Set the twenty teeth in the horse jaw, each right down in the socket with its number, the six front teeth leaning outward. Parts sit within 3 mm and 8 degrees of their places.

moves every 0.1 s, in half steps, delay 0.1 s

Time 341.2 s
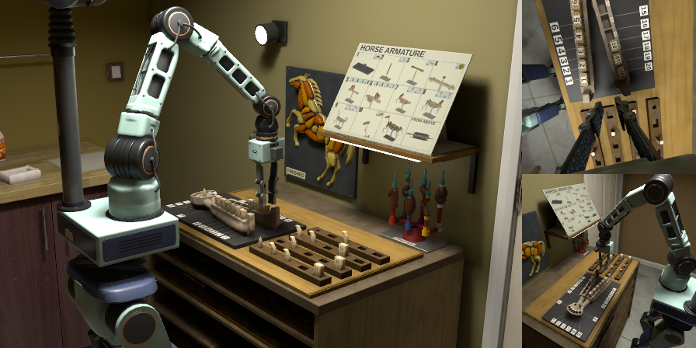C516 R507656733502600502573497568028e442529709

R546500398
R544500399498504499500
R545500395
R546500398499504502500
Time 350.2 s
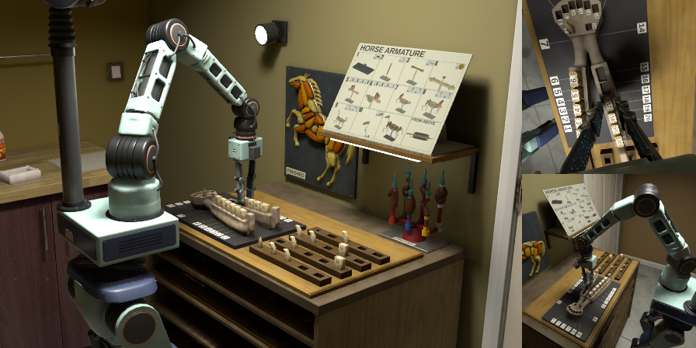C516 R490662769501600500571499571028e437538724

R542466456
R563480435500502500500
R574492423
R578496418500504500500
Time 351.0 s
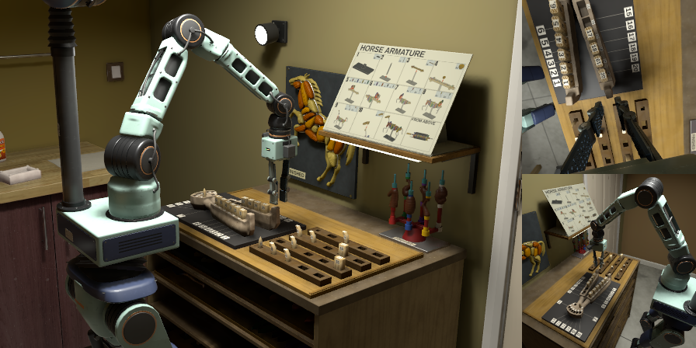C516 R517656740500600501573499568028e449534713

R578500418498504499500
R578500418500504500500
R580500419501504498500
R578500418499504497500
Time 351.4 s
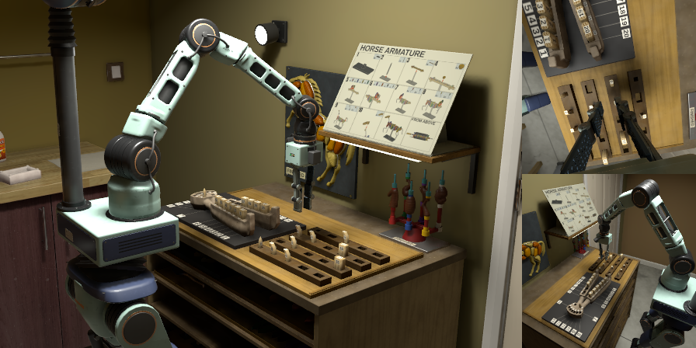C516 R534655722500600501575500566028e460537709

R578502418498506499500
R578506420
R572520426501504498500
R562534435
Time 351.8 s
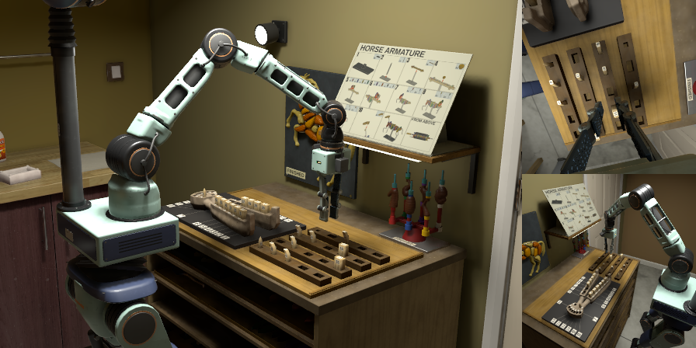C516 R551657704500600500578500563028e472543704

R543546454499502497500
R525552477
R508540493
R501526498
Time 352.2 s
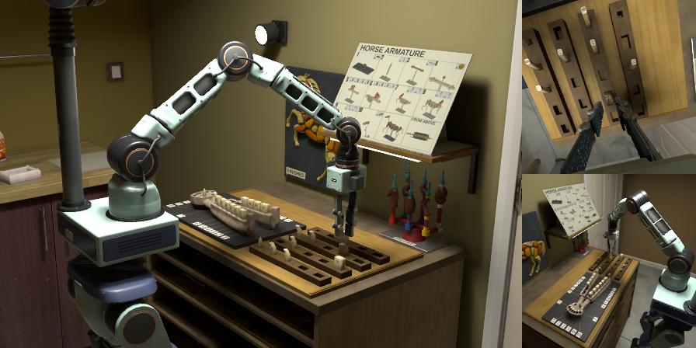C516 R559665695500600500578500562028e483551700

R499512502
hold
hold
hold
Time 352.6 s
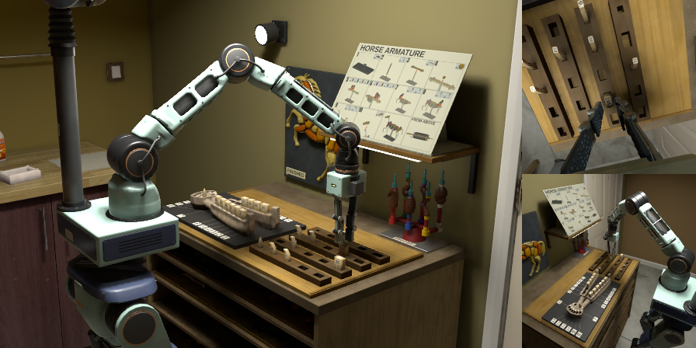C516 R559669695501600500578499562028e484552701

R500516500500496500500
R500532500499492502500
R500536500499490502500
R502526501500492500500
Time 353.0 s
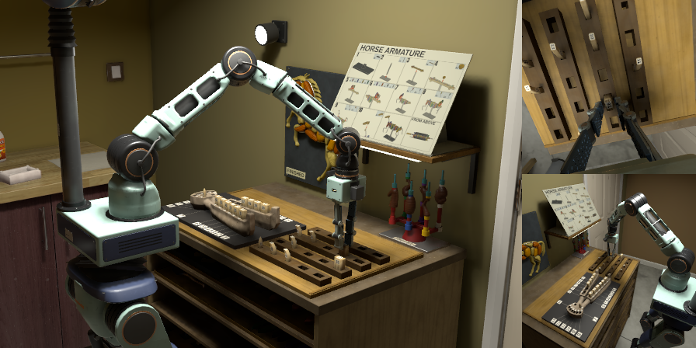C516 R559674695500600500576500565028e485554701

R500512500
R500504500
hold
R500500500500500500472
hold
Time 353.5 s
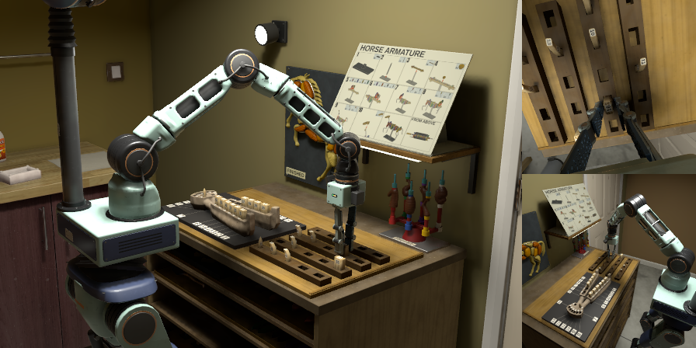C516 R559676695500600500574500567028e487556701

hold
hold
hold
hold
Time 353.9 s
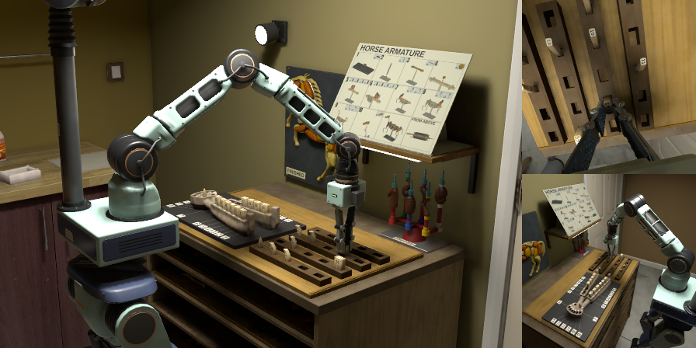C516 R559676695500600500574500567016e487556701

hold
hold
R500486500
R500466500
R496438503
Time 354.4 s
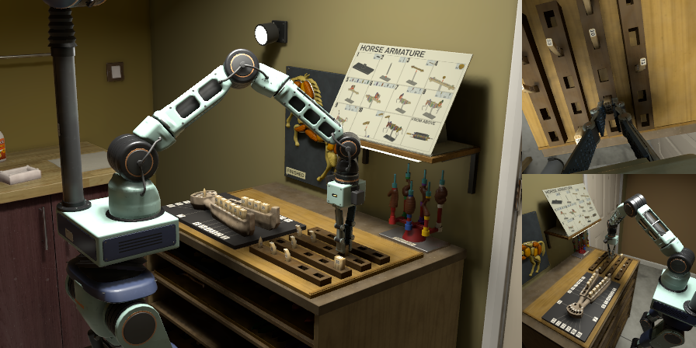C516 R559676695500600500574500567016e486555701

R492416507e465462503
R479406519
R466410537
R449430553
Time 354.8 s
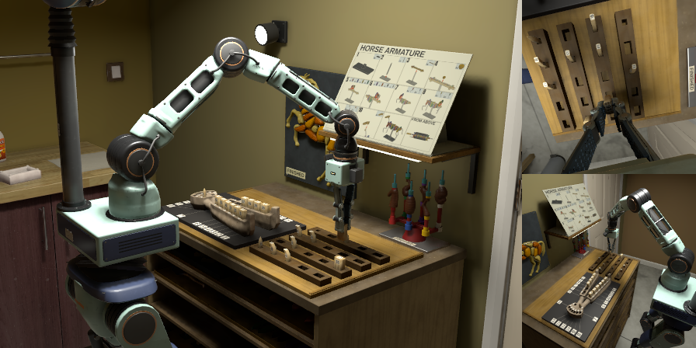C516 R557658697501600500574499567016e479547701

R436452566500498500500
R428474574
R426490577
R426498577499498502500
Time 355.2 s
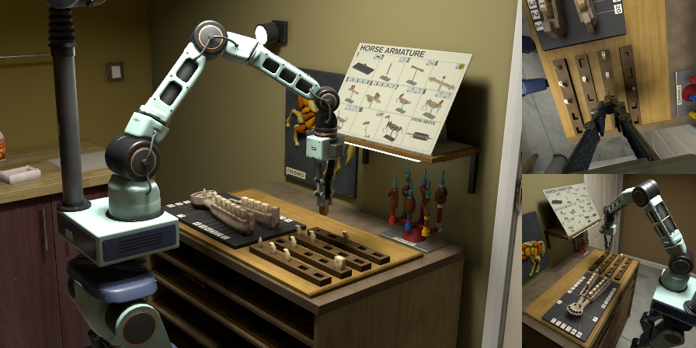C516 R544647711502600500574499568016e464537704

R422500580
R422500580
R423502578502498501500
R426502577
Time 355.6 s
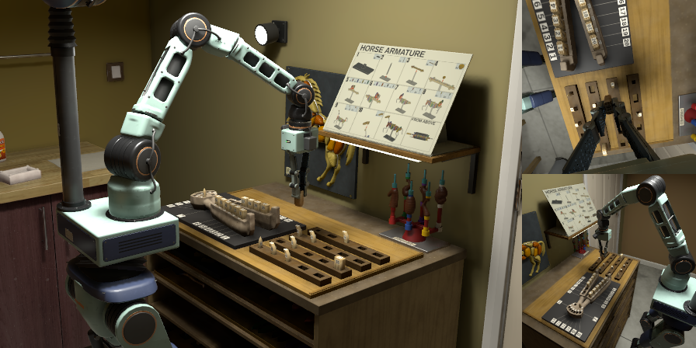C516 R527646729502600500573499568016e453533707

R425500579
R422500580499498502500
R423500578
R426500577502498501500
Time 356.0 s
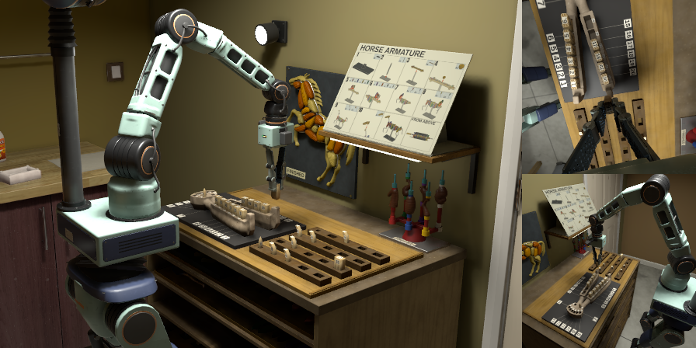C516 R511647747501600500572499569016e444531710

R426500577
R425504579500498500500
R429510576e467512531
R439520564e473514531
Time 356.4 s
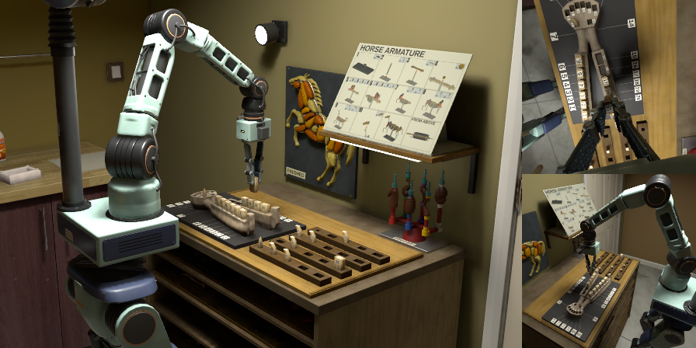C516 R494647764501600500571499570016e436531714

R452532548e483516530
R476544526
R494552508
R500542500
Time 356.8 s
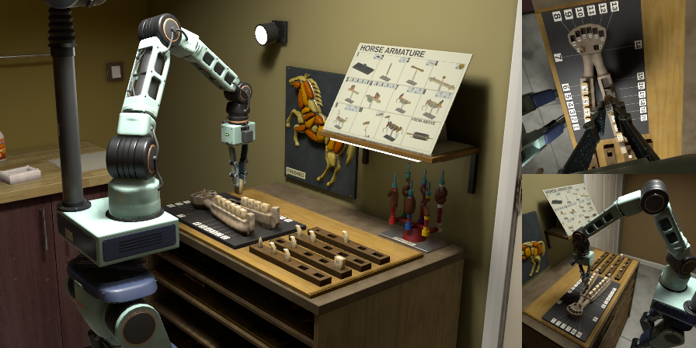C516 R484654775501600500571499570016e432535722

R501524498
R501510498
hold
R500500500
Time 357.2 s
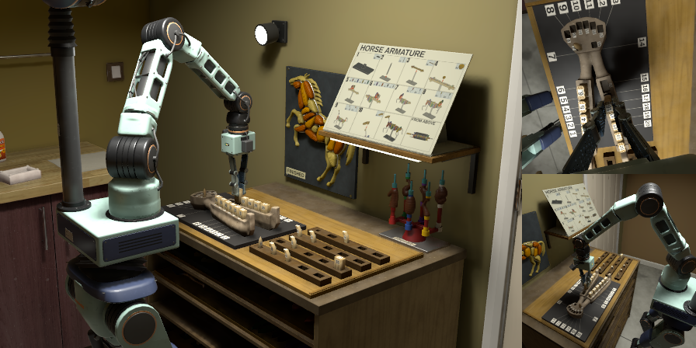C516 R484660775501600500571499570016e434537724

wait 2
R500504500
R500512500
R500520500
R500524500
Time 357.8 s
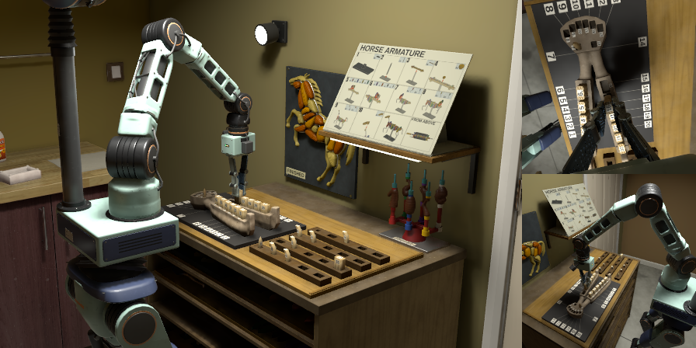C516 R484662775501600500571499571016e434538725

R500524500
R500518500503500499500
R500510500
hold
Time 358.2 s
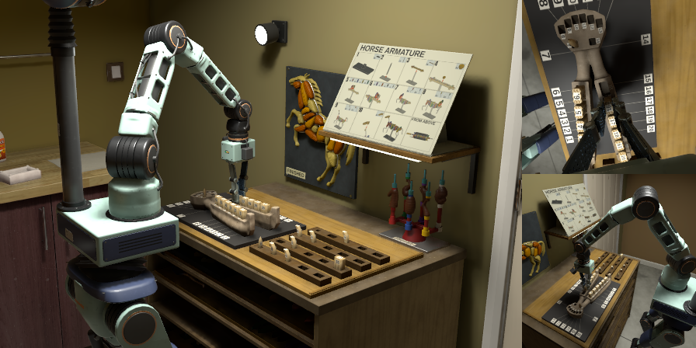C516 R484666775501600501571499571016e435539727

hold
R500500500
hold
hold
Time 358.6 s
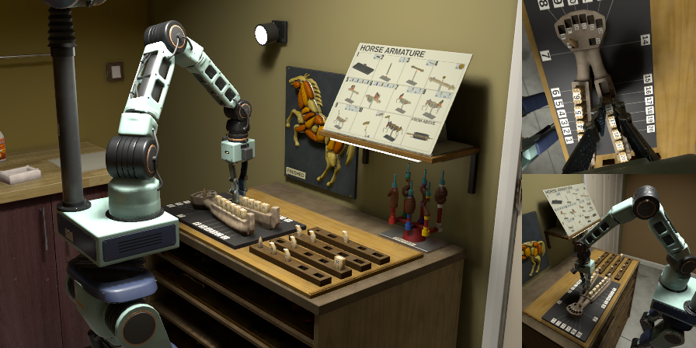C516 R484666775501600501571498571016e435539726

hold
R500502500500500500512
hold
hold
hold
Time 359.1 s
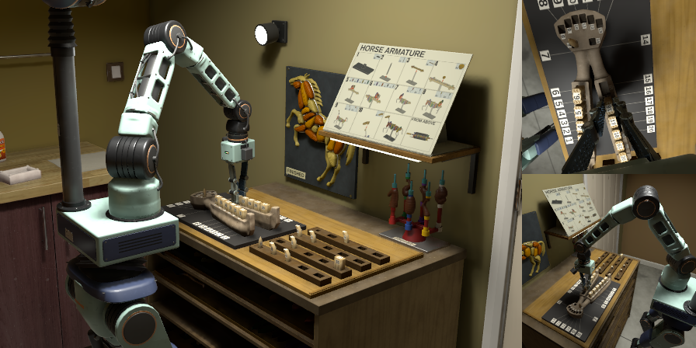C516 R484666775502600501571498571020e435539726

hold
hold
R500486500
R501472498
R504462491
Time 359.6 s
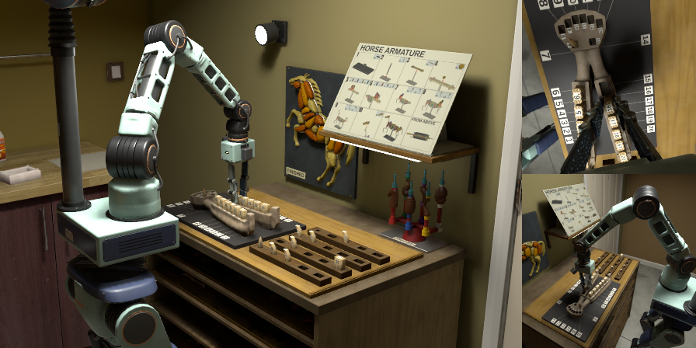C516 R484665775502600501571498571028e435539726

R513458478
R533466452
R550480427
R561490414499502502500
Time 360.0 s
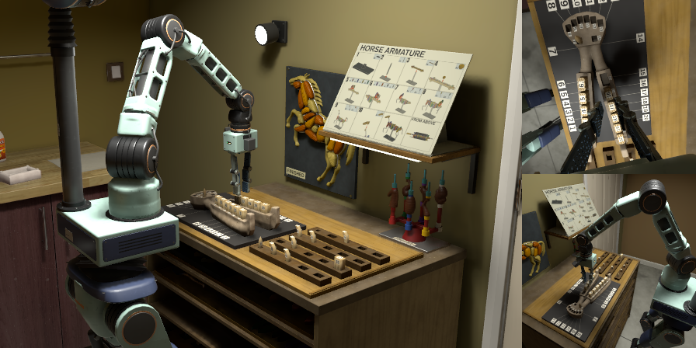C516 R487657769502600501571498571028e435534720

R563496409
R562498410498504499500
R562500410498504499500
R565500409500504500500
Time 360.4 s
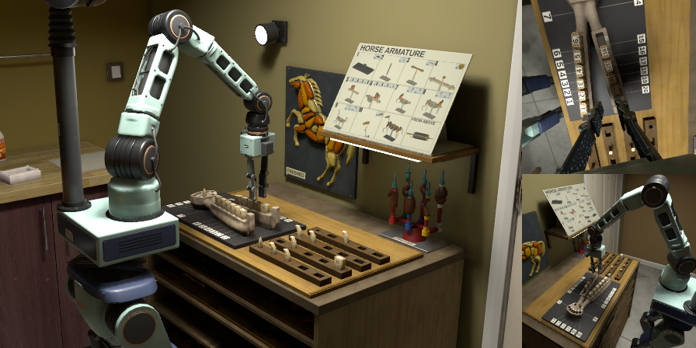C516 R499656752501600501572498570028e441531712

R565500409
R563500409498504499500
R563500409
R563500409498504499500
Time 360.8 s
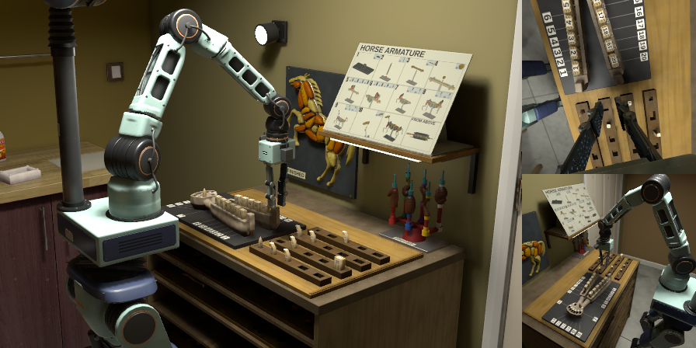C516 R515656729501600501574498567028e449531706

R563500409
R563498409500504500500
R563498409
R564500411498504499500
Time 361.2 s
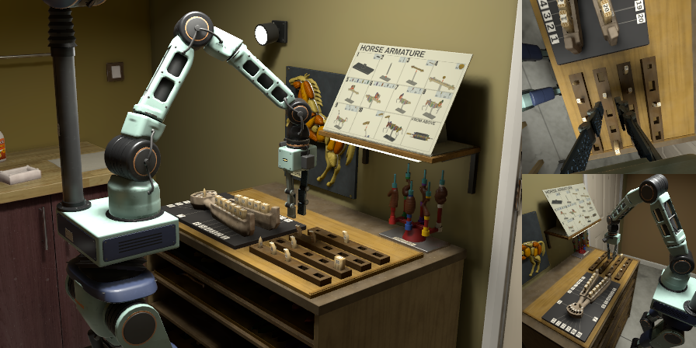C516 R529655709501600501576499565028e458532701

R564500411
R563502409500504500500
R563506409500504500500
R559520418
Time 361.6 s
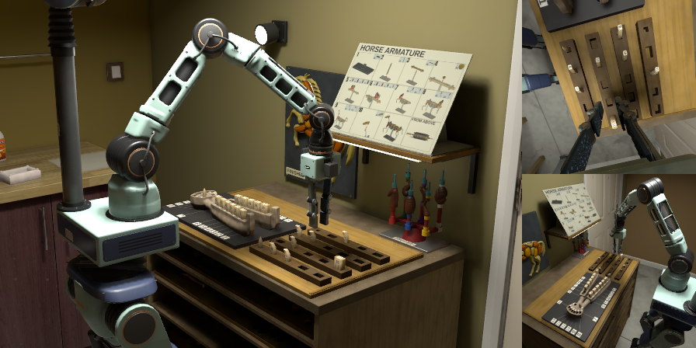C516 R543656688500600500577500563028e469537696

R552536427498502499500
R536548451
R519552476
R506542492
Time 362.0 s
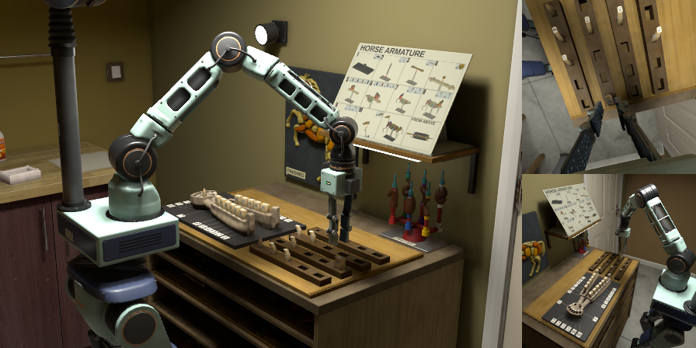C516 R553663673500600500578500562028e481545690

R501524498
R500510500
hold
hold
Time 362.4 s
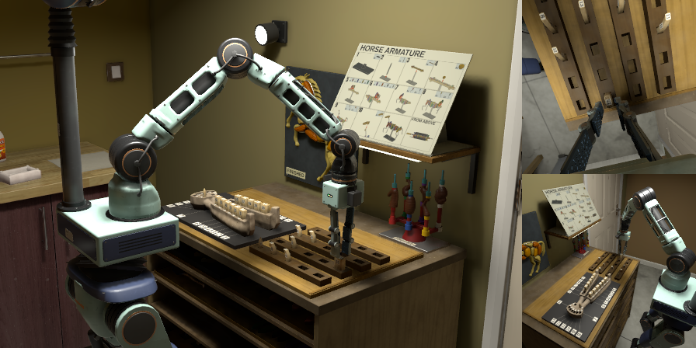C516 R554669671500600500578500562028e484548690

R500510500
R500522500
R500532500
R500532500
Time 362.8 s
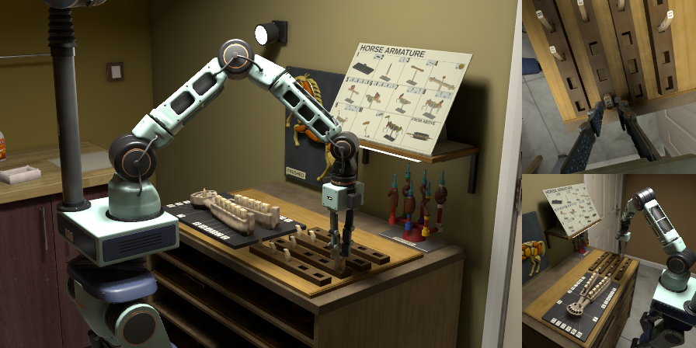C516 R554671671501600500578500562028e485549690

R498526499
R498516499501500498500
R499508502
hold
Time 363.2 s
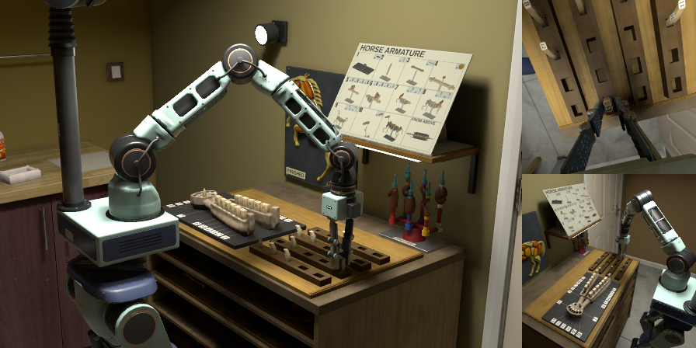C516 R554677671501600500578499562028e487551690

hold
R500498500500500500472
hold
hold
